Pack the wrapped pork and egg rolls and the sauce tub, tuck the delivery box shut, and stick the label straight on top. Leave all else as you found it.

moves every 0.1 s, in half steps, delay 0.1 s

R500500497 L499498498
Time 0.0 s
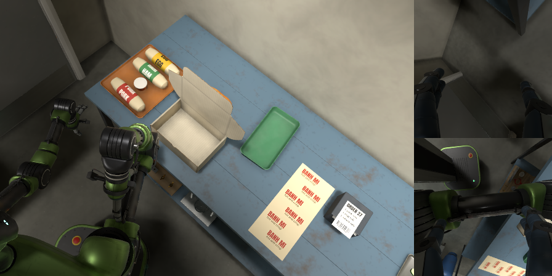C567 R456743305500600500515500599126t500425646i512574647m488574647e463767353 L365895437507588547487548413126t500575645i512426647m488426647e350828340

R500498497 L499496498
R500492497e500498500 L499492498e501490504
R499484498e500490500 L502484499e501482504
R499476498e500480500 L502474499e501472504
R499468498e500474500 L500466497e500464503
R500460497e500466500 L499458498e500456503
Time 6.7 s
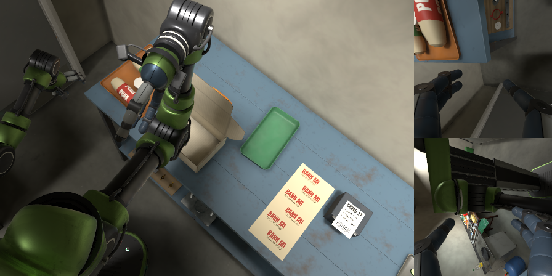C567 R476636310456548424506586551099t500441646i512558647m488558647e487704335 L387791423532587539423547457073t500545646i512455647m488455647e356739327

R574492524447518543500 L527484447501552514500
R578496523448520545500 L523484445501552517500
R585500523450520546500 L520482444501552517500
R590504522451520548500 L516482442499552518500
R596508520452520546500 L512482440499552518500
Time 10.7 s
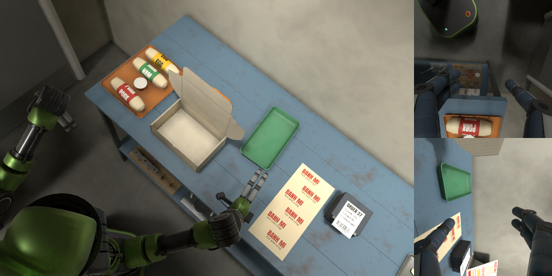C567 R555758318552526581509404525100t500441646i512558646m488558646e448755260 L388775379500600500427500569078t500548646i512453647m488453647e356751300

R445504504489484521500
hold
R490498500
R497498500500498500500
hold
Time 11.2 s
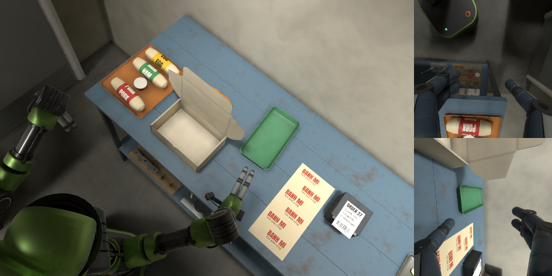C567 R548759319544535583516406531100t500441646i512558646m488558646e449755260 L388775379500600500427500569078t500548646i512453647m488453647e356751300

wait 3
L498498497
R498496497
hold
L498498497
hold
R497498500
hold
B502502497
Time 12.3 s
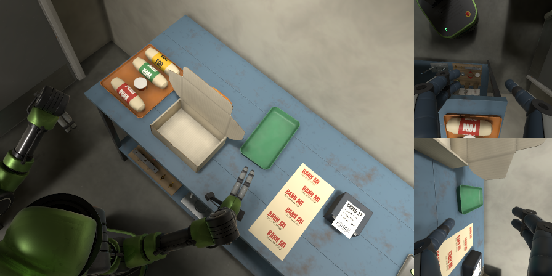C567 R548758319544534583516406531100t500441646i512558646m488558646e449755260 L388775379500600500427500569078t500548646i512453647m488453647e356751300

B508506489
B516513476
B525520464
B532526453
B539530444
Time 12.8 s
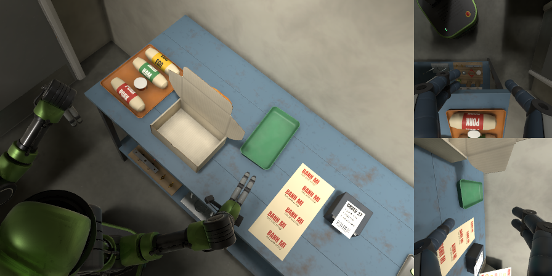C567 R548758314550534579518406529100t500441646i512558646m488558646e445755263 L394775387500600500433500575078t500548646i512453647m488453647e355751310

B545534436
B550536430
B552538425
B553539424
B553538425
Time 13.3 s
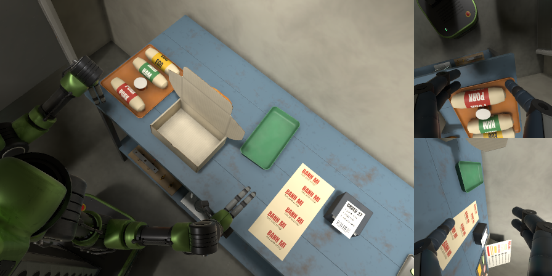C567 R547758302569534564525406523100t500441646i512558646m488558646e434755278 L416775412500600500455500589078t500548646i512453647m488453647e359751345

B551537428
L499498498 B547535432
R499500496 B542532439
B536527448
B529522458
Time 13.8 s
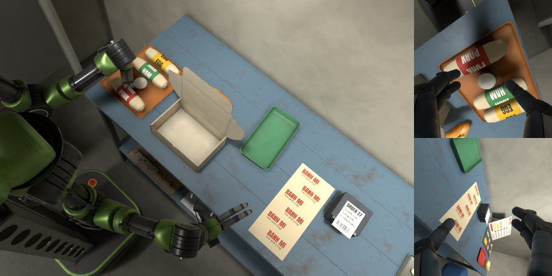C567 R542758291583534544530406516100t500441646i512558646m488558646e427755296 L444775431500600500479500598078t500548646i512453647m488453647e372751381

B521516469
B512510482
hold
hold
hold
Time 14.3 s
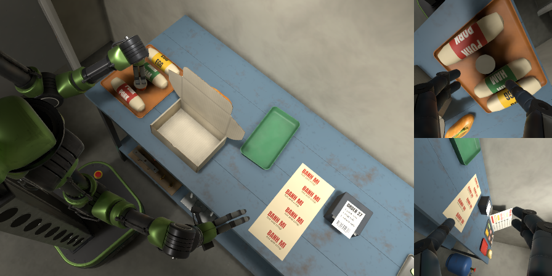C567 R540758287586534537531406514100t500441646i512558646m488558646e426755303 L453775434500600500487500599078t500548646i512453647m488453647e379751393

hold
hold
hold
hold
hold
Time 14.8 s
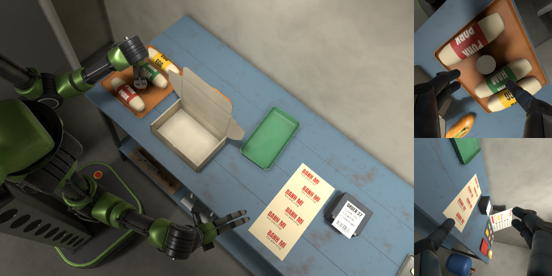C567 R541758287586535537532406514100t500441646i512558646m488558646e426755303 L453775434500600500487500599078t500548646i512453647m488453647e379751393

hold
hold
hold
hold
L492528503500486500500
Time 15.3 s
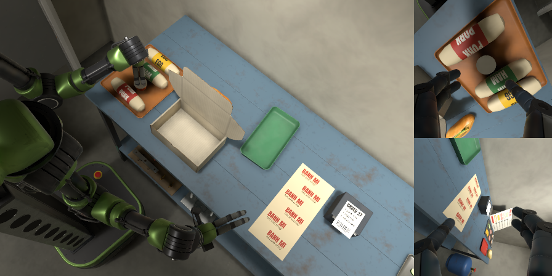C567 R540758287586534537532406514100t500441646i512558646m488558646e426755303 L453775434500600500487500599078t500548646i512453647m488453647e379751393

L489556506500474500500
L485578507500464500500
L486578508500464500500
L488556507500472500500
L492530503
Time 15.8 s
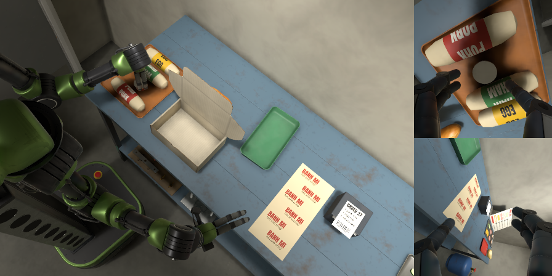C567 R540758287586534537532406514100t500441646i512558646m488558646e426755303 L452787435499600500468500595078t500548646i512453647m488453647e378751393

hold
hold
hold
L497520500500500497500
L497540500
L497552500
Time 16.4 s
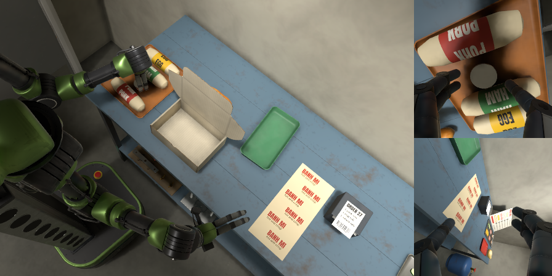C567 R540758287586534537532406514100t500441646i512558646m488558646e426755303 L451791435500600500464500593078t500548646i512453647m488453647e377752392

L497548500
L497532500
hold
hold
Lt500497500i500504500m500504500
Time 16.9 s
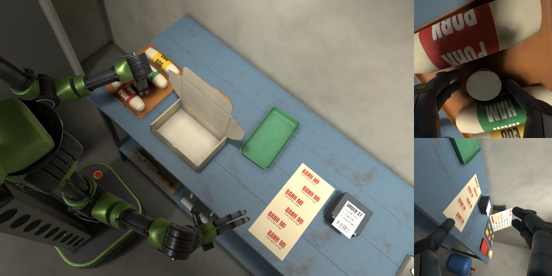C567 R540758287586534537532406514100t500441646i512558646m488558646e426755303 L451799435500600500463500593078t500548646i512453647m488453647e376752392

Lt500490500i500511500m500511500
Lt500489500i500511500m500511500
Lt500489500i500512500m500512500
Lt500488500i500512500m500512500
Lt500487500i500512500m500512500
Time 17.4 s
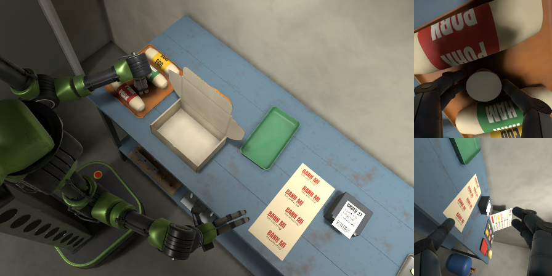C567 R540758287586534537532406514100t500441646i512558646m488558646e426755303 L451799435501600500464500593053t500536646i512466647m488466647e375752392

Lt500496499i500503499m500503499
Lt500495498i500504499m500505499
Lt500491497i500506498m500507498
hold
Lt500491498i500508498m500509498
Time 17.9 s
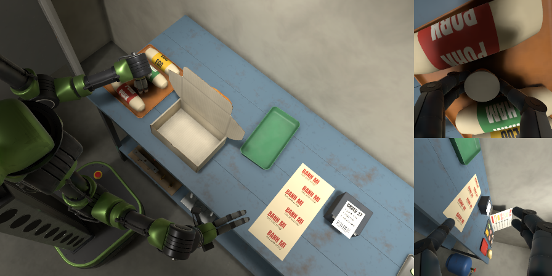C567 R540758287586534537532406514100t500441646i512558646m488558646e426755303 L451799435501600500464500593042t500529645i512471647m488470647e375752392

hold
hold
L498478501500502500500i500507499
L498454501500506500500
L498432501500514500500
L497422500500524500500
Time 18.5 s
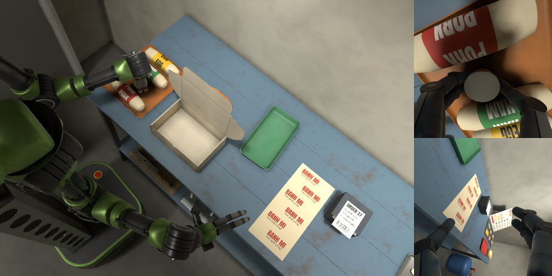C567 R540758287586534537532406514100t500441646i512558646m488558646e426755303 L451796435501600500465500594041t500529645i512471647m488471647e376752392

L499418498500532500500
L501418494500538500500
L511430481500542500500
L523446467500546500500
L540466447500546500500
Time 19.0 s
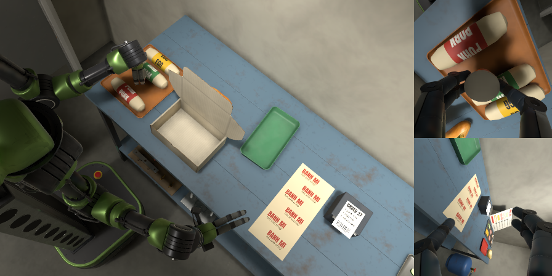C567 R540758287586534537532406514100t500441646i512558646m488558646e426755303 L452780434500600500486500599041t500529645i512471647m488471647e376752392

L555482430500546500500
L564492419500544500500
L568496415502544499500
L567498413500544497500
L567500413499546498500
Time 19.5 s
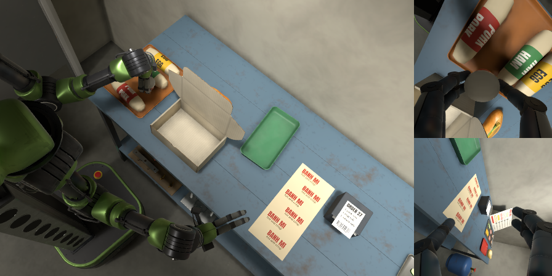C567 R540758287586534537532406514100t500441646i512558646m488558646e426755303 L463776421500600500519500598041t500529645i512471647m488471647e380751389

L567500413499546498500
L567500413500546500500
L567498413499544498500
L565500417499542498500
L557502426499538498500
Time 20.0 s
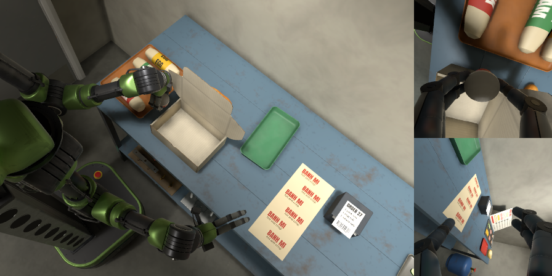C567 R540758287586534537532406514100t500441646i512558646m488558646e426755303 L478776403500600501550500587041t500529645i512472647m488471647e388748385

L545504440499532498500
L528504461499520498500
hold
hold
hold
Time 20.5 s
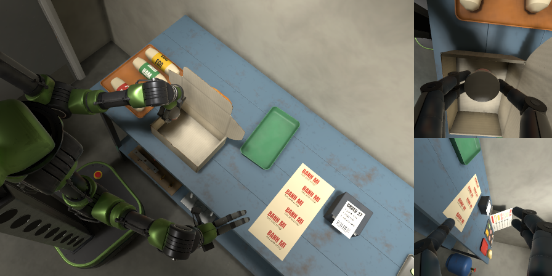C567 R540758287586534537532406514100t500441646i512558646m488558646e426755303 L488777391500600500566500575041t500529645i512472647m488471647e393746382

hold
L498526501
L500554503
L498576504
L498580504
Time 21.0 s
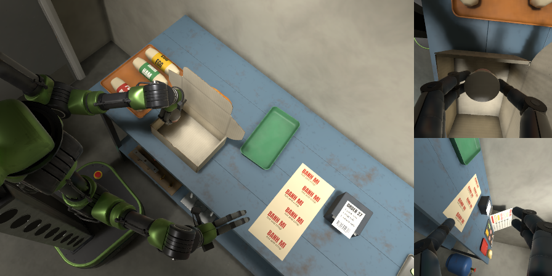C567 R540758287586534537532406514100t500441646i512558646m488558646e426755303 L488783391500600500567500575041t500529645i512472647m488471647e392746382

L497572502
L498564501
L498552501
L498544501t500494499i500505499m500506499
L497528500t500498500i500502500m500502500
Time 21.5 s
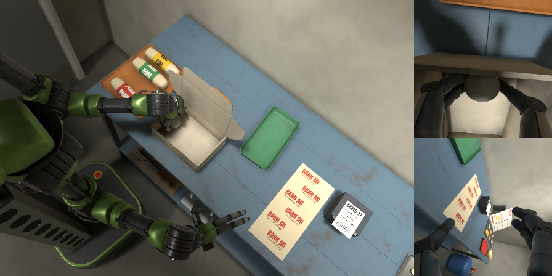C567 R540758287586534537532406514100t500441646i512558646m488558646e426755303 L488797392500600500567500575041t500529645i512472647m488471647e390747383

Lt500501500i500499500m500499500
L497504500t500502500i500498500m500498500
Lt500503500i500497500m500497500
Lt500504500i500496500m500496500
Lt500509500i500491500m500491500
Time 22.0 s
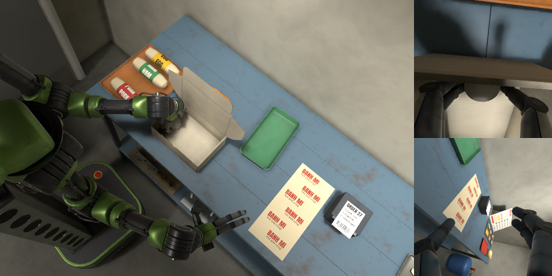C567 R540758287586534537532406514100t500441646i512558646m488558646e426755303 L488800392500600500567500575048t500533645i512468647m488468647e390747383

hold
Li500494500
hold
hold
hold
L497470500
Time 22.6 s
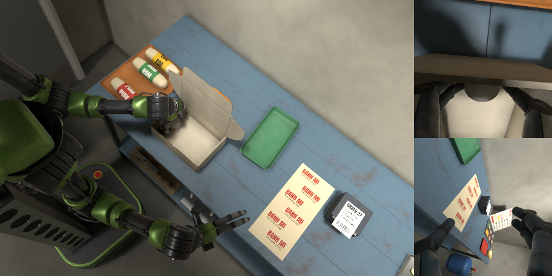C567 R540758287586534537532406514100t500441646i512558646m488558646e426755303 L488800392500600500567500575063t500541645i512461647m488460647e390748383

L497440500t500502500i500497500m500498500
L496410501
L489400506t500502500i500498500
L469410519501502502500
L444432533503502500500
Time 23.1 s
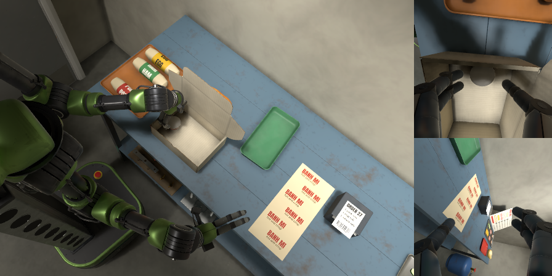C567 R540758287586534537532406514100t500441646i512558646m488558646e426755303 L487786392501600500567499575067t500542645i512458647m488459647e390747383

L415460550504504499500
L397480563503504498500
L385494570503504498500
L384500572503504498500
L382502573503504498500
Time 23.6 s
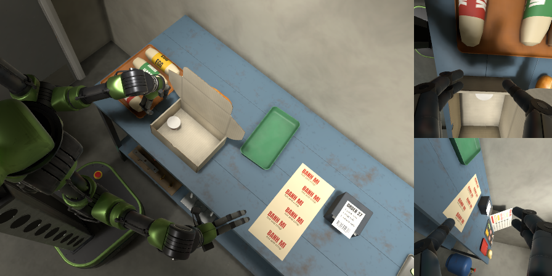C567 R540758287586534537532406514100t500441646i512558646m488558646e426755303 L467779405503600502569497573067t500543645i512458647m488458647e372753386

L384504572503504498500
L385504570503504498500
L390508567503504498500
L409524555503504498500
L432536540
